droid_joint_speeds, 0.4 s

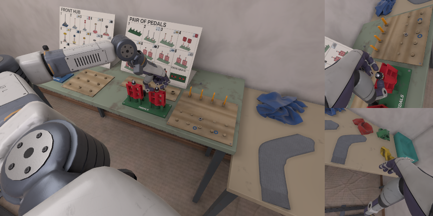R joints 63 101 -42 120 -89 72 -156, 425 -440 254, 0 0 -100, 100 0 0, 96, tips 15 -12 123, 21 106 124, 4 106 125, -13 107 122, -28 104 102. L joints 107 100 -109 113 93 -54 -11, 439 458 104, -1 0 -100, -93 37 1, 13, tips 17 -27 106, 17 -67 108, 7 -43 74, -10 -40 66, -21 -39 59. Torso joints 676. Base. Head 47 46. Camera 104 59 532, 47 51 -72, 74 -68 0

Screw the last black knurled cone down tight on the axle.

[-0.01, 0.01, -0.01, 0.00, 0.00, -0.02, 0.00, 0.00, 0.000, 0.000, 0.000, 0.000, 0.000, 0.000, 0.000, 0.000, 0.000, 0.000, 0.000, 0.000, 0.000, 0.000, 0.000, 0.04, -0.08, -0.09, 0.47, -1.36, -0.51, 2.50, 0.86, 0.000, 0.000, 0.000, 0.000, 0.000, 0.000, 0.000, 0.000, 0.000, 0.000, 0.000, 0.000, 0.000, 0.000, 0.000, 0.005, 0.000, 0.000, 0.000, 0.00, 0.00]
